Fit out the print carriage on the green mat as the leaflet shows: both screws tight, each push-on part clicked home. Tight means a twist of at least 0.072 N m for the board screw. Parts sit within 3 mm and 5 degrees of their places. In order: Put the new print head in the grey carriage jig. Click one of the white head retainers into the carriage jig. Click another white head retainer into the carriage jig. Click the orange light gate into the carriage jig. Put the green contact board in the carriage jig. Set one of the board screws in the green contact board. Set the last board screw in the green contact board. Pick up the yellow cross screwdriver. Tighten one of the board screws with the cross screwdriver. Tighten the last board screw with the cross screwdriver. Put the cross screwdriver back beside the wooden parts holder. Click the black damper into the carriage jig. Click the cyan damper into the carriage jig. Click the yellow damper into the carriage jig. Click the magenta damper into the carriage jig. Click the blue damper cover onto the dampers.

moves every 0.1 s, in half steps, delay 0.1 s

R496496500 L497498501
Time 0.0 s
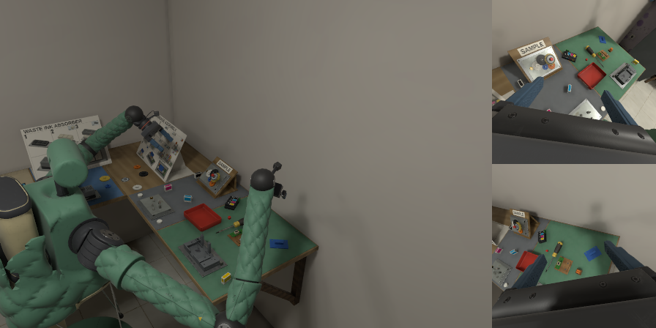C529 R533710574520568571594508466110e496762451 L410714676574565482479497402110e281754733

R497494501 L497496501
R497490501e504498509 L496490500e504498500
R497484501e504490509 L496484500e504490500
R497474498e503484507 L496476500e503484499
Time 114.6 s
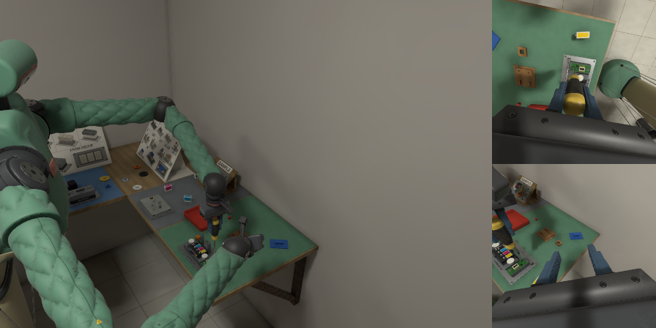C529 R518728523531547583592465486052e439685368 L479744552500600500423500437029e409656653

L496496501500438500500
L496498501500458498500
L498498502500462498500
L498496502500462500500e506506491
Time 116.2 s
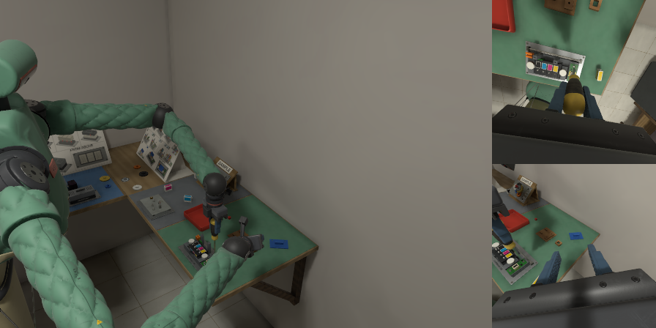C529 R518728523531547583592465486052e439685368 L479744552500600500568500427029e407665654

L496510499500432500500
L498510502500462498500
L496506501500484500500
hold
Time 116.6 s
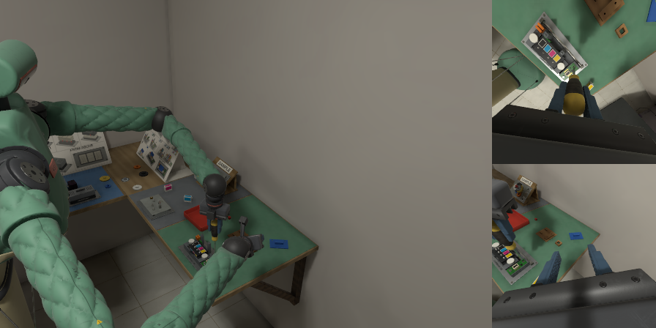C529 R518728523531547583592465486052e439685368 L479745552500600500596500471029e406669654

hold
L498504502500504500500
L498504500500518500500
L498504500500538500500
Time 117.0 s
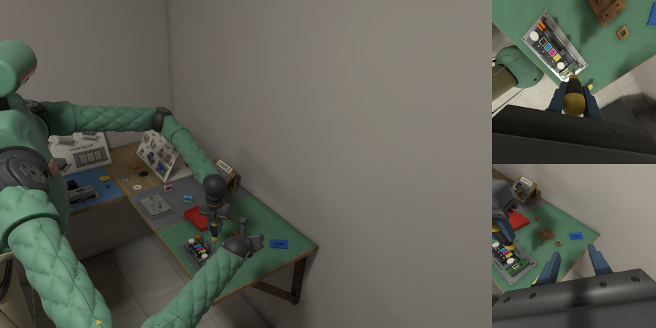C529 R518728523531547583592465486052e439685368 L479745552500600500596500473029e406669654

L498504500500568500500e513486488
L496504501500596500500
L496504501498608498500
L496504501498614498500
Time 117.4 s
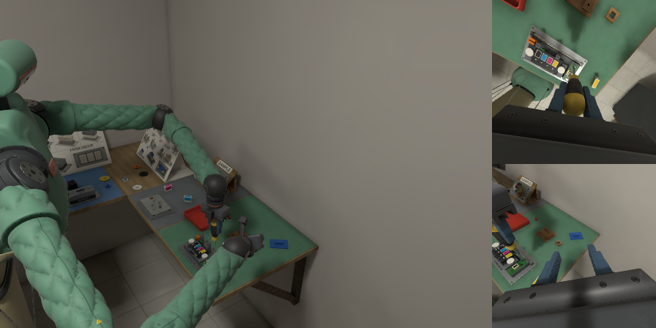C529 R518728523531547583592465486052e439685368 L479745552500600500576501435029e407665653

L498504500500614500500
L498504500500612500500
L498504500498612500500e510488490
L496504501498610498500
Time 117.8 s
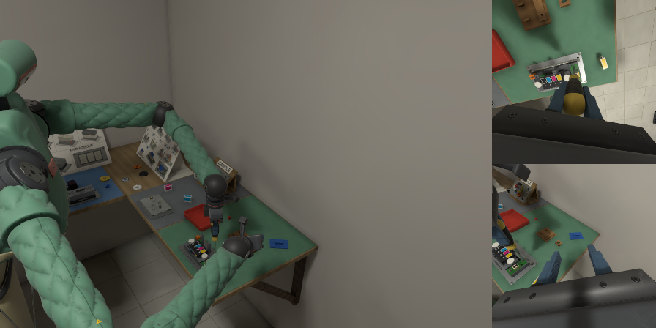C529 R518728523531547583592465486052e439685368 L479745552499600501507501400029e408661653

L496504499498584498500
L496504499498556500500
L496504499498544500500
L496504499498540500500
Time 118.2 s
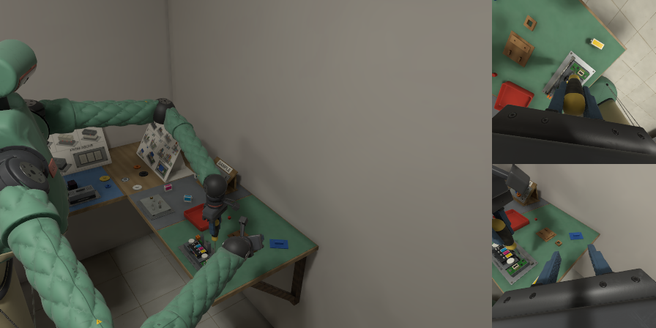C529 R518728523531547583592465486052e439685368 L479746552500600501450501414029e409658652

L496504499498538500500
L496504499498538500500e505500493
L496504499498538500500
L496504499498538500500
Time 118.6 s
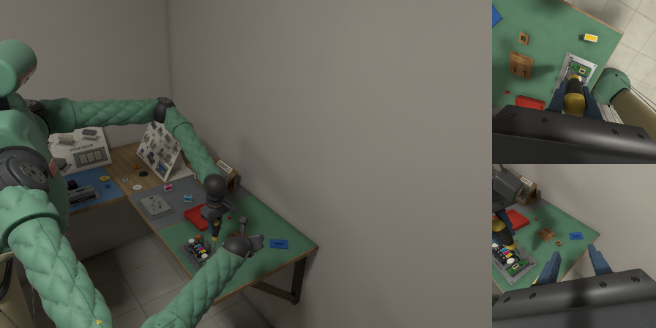C529 R518728523531547583592465486052e439685368 L479746552500600501428500430029e410656652

L496504499498538500500
L496504499498538500500
L496504499498540500500
L496504499498544500500
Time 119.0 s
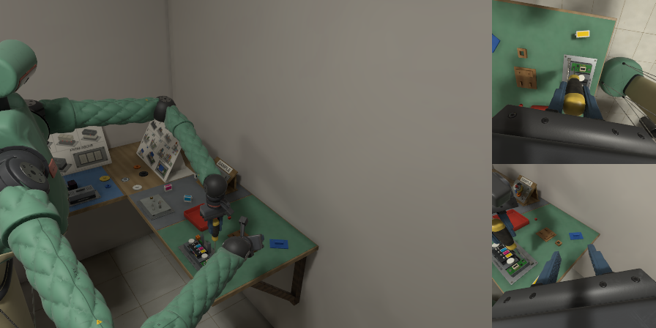C529 R518728523531547583592465486052e439685368 L479746552500600501413500451029e410655652

L496504499498568500500
L496504499498594500500
L496504499498610500500e508494489
L496504499498612500500
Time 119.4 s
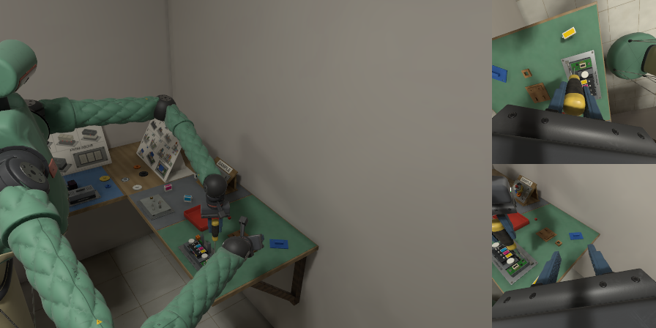C529 R518728523531547583592465486052e439685368 L479746552500600501400500495029e410653652

L496504499498616500500
L496504499498614500500
L496504499498614500500
L496504499500610500500e508496489
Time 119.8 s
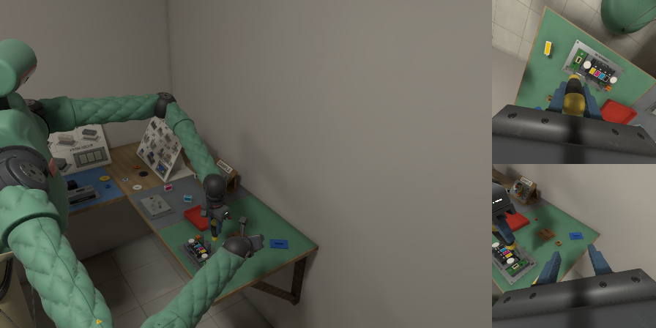C529 R518728523531547583592465486052e439685368 L479746552500600501427500568029e411650651

L496504499500614500500
L496506499500612500500
L496506499498612502500
L496504501498604502500e509502487
